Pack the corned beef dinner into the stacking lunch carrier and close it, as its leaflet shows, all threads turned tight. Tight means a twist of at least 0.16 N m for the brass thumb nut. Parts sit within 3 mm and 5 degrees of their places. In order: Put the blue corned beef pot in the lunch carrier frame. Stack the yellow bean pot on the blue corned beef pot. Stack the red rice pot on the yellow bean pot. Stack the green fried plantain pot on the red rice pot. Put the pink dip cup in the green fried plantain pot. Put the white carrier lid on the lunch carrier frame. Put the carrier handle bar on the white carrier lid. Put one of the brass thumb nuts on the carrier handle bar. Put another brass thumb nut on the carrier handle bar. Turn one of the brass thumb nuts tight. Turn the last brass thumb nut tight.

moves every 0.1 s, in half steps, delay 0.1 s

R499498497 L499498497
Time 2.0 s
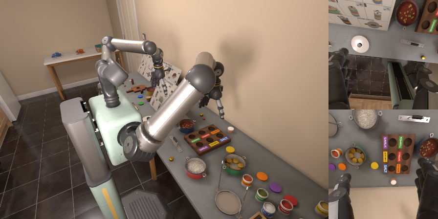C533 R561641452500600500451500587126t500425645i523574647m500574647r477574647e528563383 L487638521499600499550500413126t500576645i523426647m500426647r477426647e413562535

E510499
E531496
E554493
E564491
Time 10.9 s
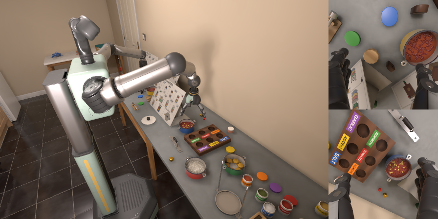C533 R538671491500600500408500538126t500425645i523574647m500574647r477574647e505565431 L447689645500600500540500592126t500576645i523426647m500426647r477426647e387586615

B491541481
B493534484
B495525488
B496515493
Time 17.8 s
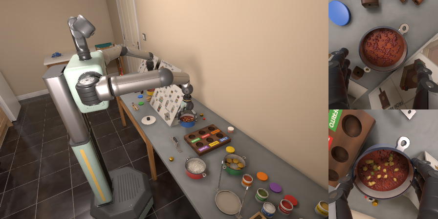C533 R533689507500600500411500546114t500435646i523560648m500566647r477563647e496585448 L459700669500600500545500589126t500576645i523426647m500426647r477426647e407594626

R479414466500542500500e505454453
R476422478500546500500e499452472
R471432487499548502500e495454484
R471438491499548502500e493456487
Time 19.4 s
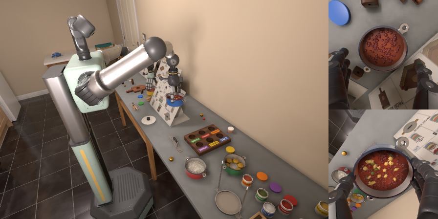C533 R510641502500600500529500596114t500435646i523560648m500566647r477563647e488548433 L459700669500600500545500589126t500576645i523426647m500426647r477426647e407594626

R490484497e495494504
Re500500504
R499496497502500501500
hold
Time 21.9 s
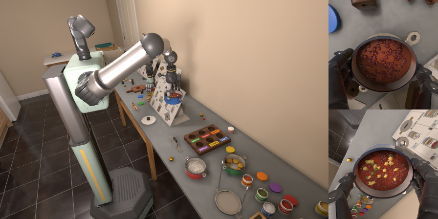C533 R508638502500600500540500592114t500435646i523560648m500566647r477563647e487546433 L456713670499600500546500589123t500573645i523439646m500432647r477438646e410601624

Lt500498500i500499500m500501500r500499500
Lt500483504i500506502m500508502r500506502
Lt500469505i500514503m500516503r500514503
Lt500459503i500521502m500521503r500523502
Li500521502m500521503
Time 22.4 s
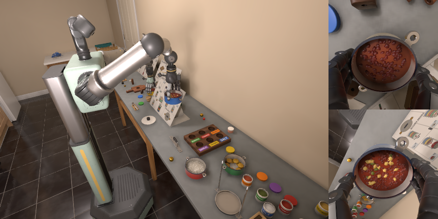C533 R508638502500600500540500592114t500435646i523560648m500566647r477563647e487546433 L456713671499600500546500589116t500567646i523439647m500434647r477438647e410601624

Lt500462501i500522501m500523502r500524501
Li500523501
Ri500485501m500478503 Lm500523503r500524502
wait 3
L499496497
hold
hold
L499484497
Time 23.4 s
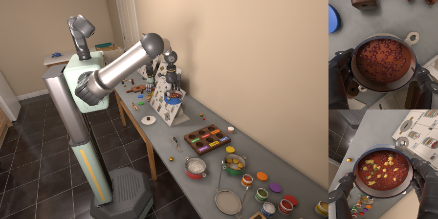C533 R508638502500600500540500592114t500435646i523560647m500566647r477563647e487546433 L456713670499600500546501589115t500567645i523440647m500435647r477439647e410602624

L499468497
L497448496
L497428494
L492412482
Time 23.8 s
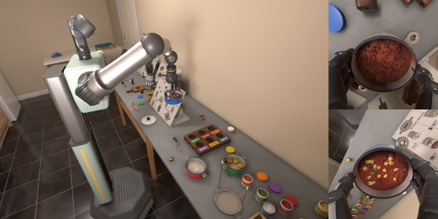C533 R508638502500600500540500592114t500435646i523560647m500566647r477563647e487545433 L456704670500600500546500589115t500567645i523440647m500435647r477439647e405596626

L483406468
L472420447
L465440425
L461462411
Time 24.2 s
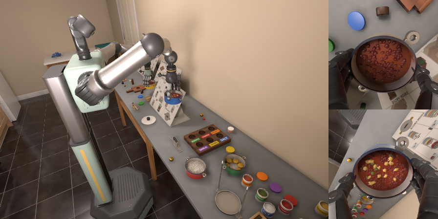C533 R508638502500600500540500592114t500435646i523560647m500566647r477563647e487546433 L451688659500600501546500589115t500567645i523440647m500435647r477439647e389588630

L462476405500498500500
L464488402
L469494400497498501500
L477498395
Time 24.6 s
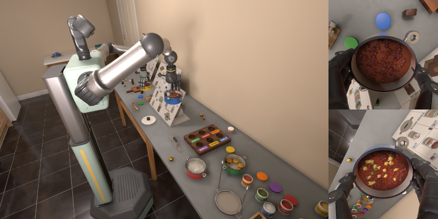C533 R508638502500600500540500592114t500435646i523560647m500566647r477563647e487546433 L443685639500600501545499589115t500567645i523440647m500435647r477439647e375590630

L486498395
L498496397
Re499500506 L509492398500498500500i500521501e530488503
L519482401
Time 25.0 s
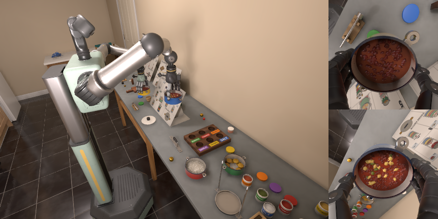C533 R508638502500600500540500592114t500435646i523560647m500566647r477563647e486546433 L442685616500600501544499590115t500567645i523440647m500435647r477439647e376589630

L528470404
L532464406497498501500
L537460409
L542454412e585466489
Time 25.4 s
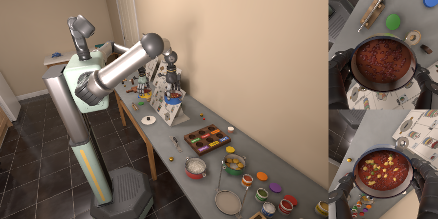C533 R508638502500600500540500592114t500435646i523560647m500566647r477563647e486546433 L448679598500600500543500590115t500567645i523439647m500435647r477438647e385586630

L545454415e589452482
L546452418500498500500e589436473
L546450418e589438464
L546448418e584438456
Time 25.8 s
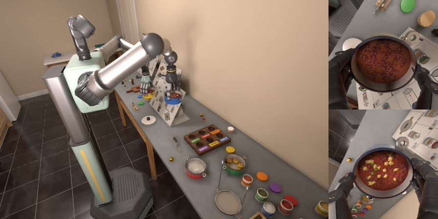C533 R508638502500600500540500592114t500435646i523560647m500566647r477563647e486545433 L460669578500600501542500591115t500567645i523439647m500435647r477438647e409573623

L545450420498498499500e575442452
L547450421e573452448
L547450421e569460446
L548450419e565452437
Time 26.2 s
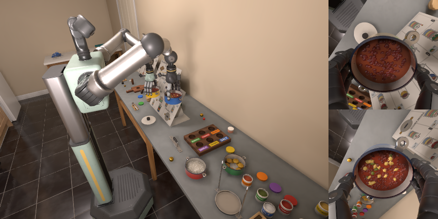C533 R508638502500600500540500592114t500435646i523560647m500566647r477563647e486545433 L471658561500600500541500591115t500567645i523439647m500435647r477438647e425562612

L545452424500498500500e556448433
L535460439e543462446
L521472457e528480465
L510484478
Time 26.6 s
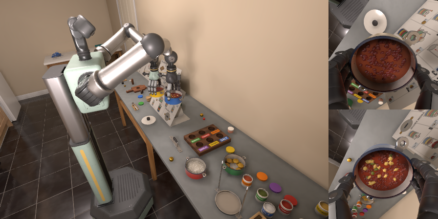C533 R508638502500600500540500592114t500435646i523560647m500566647r477563647e486545433 L478651549500600501540500592115t500567645i523439647m500435647r477438647e433554602

hold
hold
hold
hold
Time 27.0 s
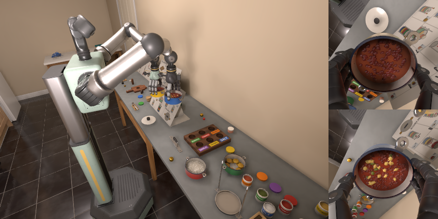C533 R508638502500600500540500592114t500435646i523560647m500566647r477563647e486545433 L479650547500600500540500592115t500567645i523439647m500435647r477438647e435553600

hold
hold
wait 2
B501498499
B505493495
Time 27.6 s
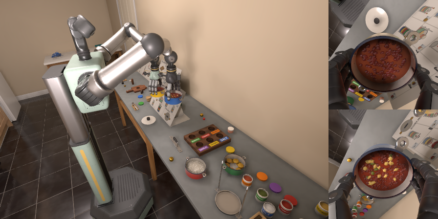C533 R508638502500600500540500592114t500435646i523560647m500566647r477563647e487545433 L479650547500600500540500592115t500567645i523439647m500435647r477438647e435553600

B510485489
B516476483
L505498489 B521468478
B525461473
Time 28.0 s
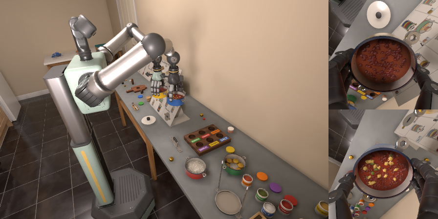C533 R513637494500600499542501591114t500435646i523560647m500566647r477563647e490546425 L486650540500600500543500590115t500567645i523439647m500435647r477438647e444553593

B528455469
B531451466
B533447464
B534444462
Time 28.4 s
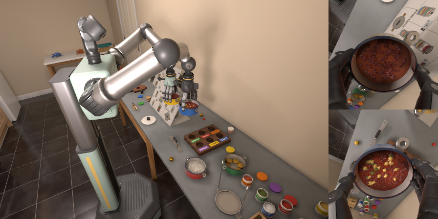C533 R534638461500600500552500586114t500435646i523560647m500566647r477563647e504545391 L511651510500600500552500585115t500567645i523439647m500435647r477438647e478553564

B535443460
B535444460
B536443460
B534445462
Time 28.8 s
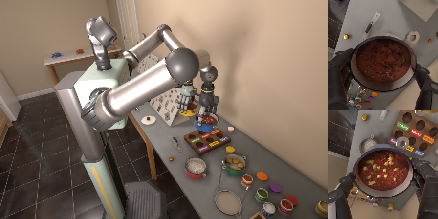C533 R551638422500600500562500579114t500435646i523560647m500566647r477563647e513545356 L535651473500600500562500578115t500567645i523439647m500435647r477438647e509553531

B532448464
B529454468
B525460472
B521468477
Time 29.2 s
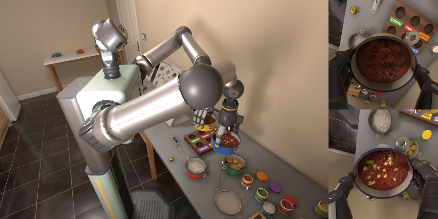C533 R562638385500600500570500572114t500435646i523560647m500566647r477563647e518545326 L552651438500600501570500571115t500567645i523439647m500435647r477438647e531553501

Rt500536501i500486502m500477504r500476503 B517475482
L495496508498500500500 B511482488
B506489493
hold
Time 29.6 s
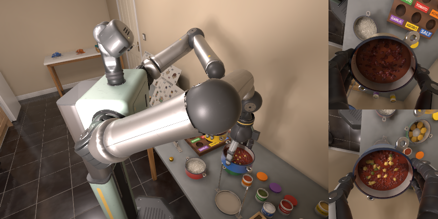C533 R566638369500600500573500568114t500435646i523560648m500566647r477563647e518545315 L558651422500600500573500568115t500567645i523439647m500435647r477438647e538553489

hold
L498496506
hold
hold
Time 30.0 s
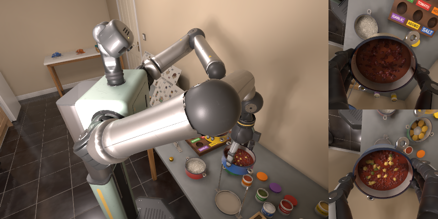C533 R566637369500600500573500568114t500435646i523560648m500566647r477563647e518545314 L558650422500600500574500568115t500567645i523439647m500435647r477438647e539553488

hold
hold
hold
hold
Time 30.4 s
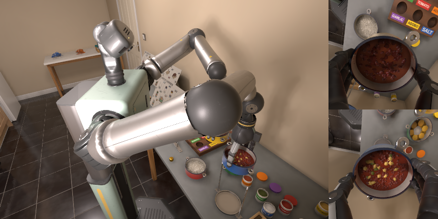C533 R566638368500600500573500568114t500435646i523560648m500566647r477563647e519545314 L558651421500600500574500568115t500567645i523439647m500435647r477438647e539553488

hold
R496510498500506498500
R494528496500512498500
R492548493498516496500
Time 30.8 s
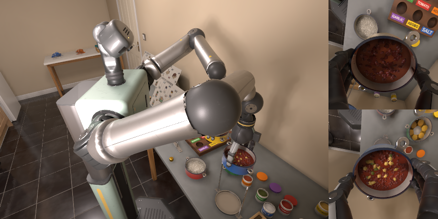C533 R566639368500600500575500567114t500435646i523560648m500566647r477563647e519546314 L558651422500600500574500568115t500567645i523439647m500435647r477438647e539553488

R490562493498520494500
R492566497500514496500
R494564500500506498500e518534503
R496562500
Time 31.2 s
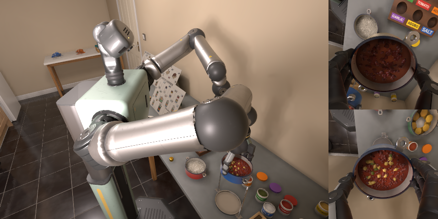C533 R565652367503600499582498557114t500435646i523560648m500566647r477563647e522554311 L558651422500600500574500568115t500567645i523439647m500435647r477438647e539553488

R496558500 Li500520501m500524503r500525502
R496548500
R496536498
R498516498
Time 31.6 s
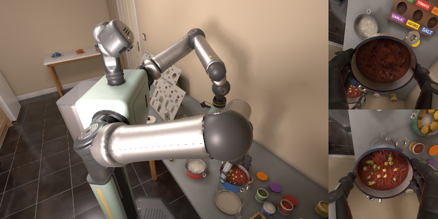C533 R565666367503600499582498557114t500435646i523560648m500566647r477563647e526563312 L558651422500600500574500568115t500567645i523439647m500435647r477439647e539553488

hold
hold
hold
R496478500500496500500
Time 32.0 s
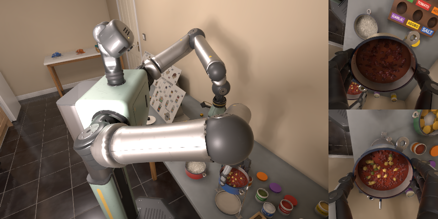C533 R565668367503600499582498557114t500435646i523560648m500566647r477563647e526563312 L558651422500600500574500568115t500567645i523439647m500435647r477439647e539553488

R496462500500490500500
R494454500500482500500
R494456500500474500500e490470503
R496470500500470500500e492476505
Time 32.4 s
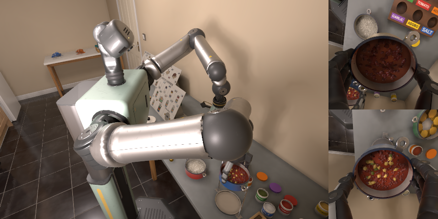C533 R565660367503600499574498567114t500435646i523560648m500566647r477563647e524557312 L558651422500600500574500568115t500567645i523439647m500435647r477439647e539553488

R496488500500470500500e496488506
R494498498500476500500e500498504
R496500498500480500500
R498502498
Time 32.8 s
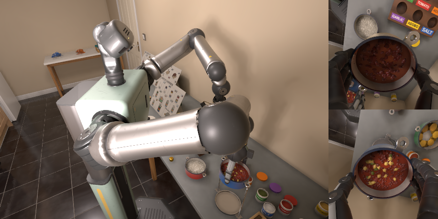C533 R564659367503600500560498580114t500435646i523560648m500566647r477563647e523556312 L558651422500600500574500568115t500567645i523439647m500435647r477439647e539553488

R498506500500496500500
R496508500
R496506500
R496502500
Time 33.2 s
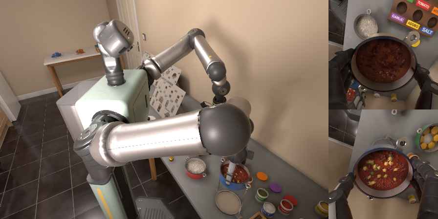C533 R564662367503600500558498581114t500435646i523560648m500566647r477563647e524557312 L558651422500600500574500568115t500567645i523439647m500435647r477439647e539553488

R496498500500500498500
hold
hold
R498516500
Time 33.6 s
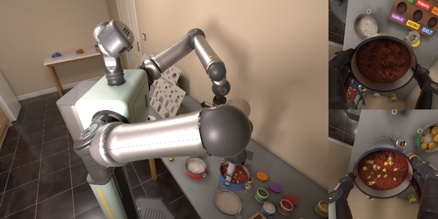C533 R564662367503600500558498581114t500435646i523560648m500566647r477563647e524557312 L558651422500600500574500568115t500567645i523439647m500435647r477439647e539553488

R498538500
R496556498e517534511
R498562498e517538511
R496566500e517544511
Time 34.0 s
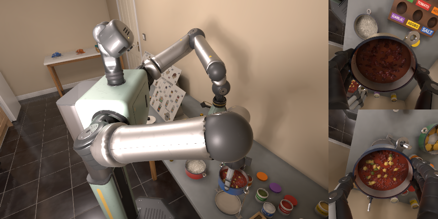C533 R564672367503600500558498581114t500435646i523560648m500566647r477563647e526562313 L558651422500600500574500568115t500567645i523439647m500435647r477439647e539553488

R496566500e517546513
R496566500e515546511
R496566500e515550513
R496566498e513548513
